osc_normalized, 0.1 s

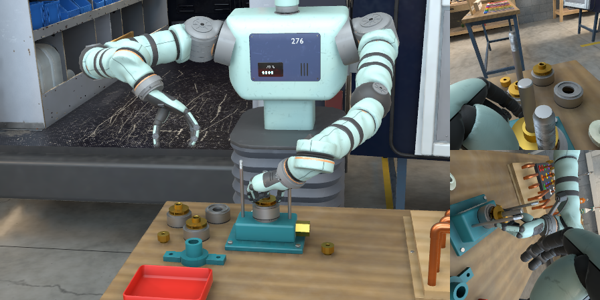R 535 -191 237, 42 4 -91, -9 100 0, 63, tips 13 1 104, 18 77 105, 3 77 105. L 507 -3 102, -58 -10 -81, -18 98 1, 25, tips 12 -13 104, 13 -64 105, 5 -38 52. Base. Camera 1831 192 673, -93 -19 -32, -19 98 -4

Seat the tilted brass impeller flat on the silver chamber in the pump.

[0.000, 0.000, 0.000, 0.000, 0.000, 0.000, -0.55, 0.000, 0.000, 0.000, 0.000, 0.000, 0.000, 0.000, 0.000, 0.000, 0.000, 0.000, 0.000, 0.000, 0.000, 0.000, 0.74, 0.000, 0.000, 0.000, 0.000, 0.000, 0.000, 0.000, 0.000, 0.000, 0.000, 0.000, 0.000]
